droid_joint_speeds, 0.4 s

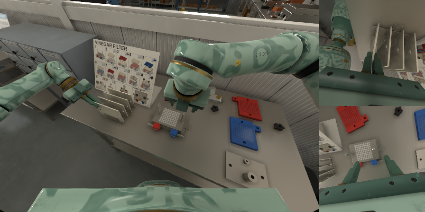R joints 104 24 -87 129 -144 129 79, 378 -85 210, 32 -13 -94, -37 -93 0, 66. L joints 68 56 -65 73 -98 114 -136, 471 305 100, -28 -65 -70, 92 -38 -1, 5. Torso joints 331. Base. Head 0 52. Camera 144 0 510, 61 0 -79, 0 -100 0

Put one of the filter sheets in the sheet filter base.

[0.00, 0.00, 0.00, 0.00, 0.00, 0.00, 0.00, 0.40, 0.01, 0.01, 0.00, 0.02, 0.00, 0.01, 0.01, 1.00, 0.000, 0.000, 0.000, 0.000, 0.00, 0.00]
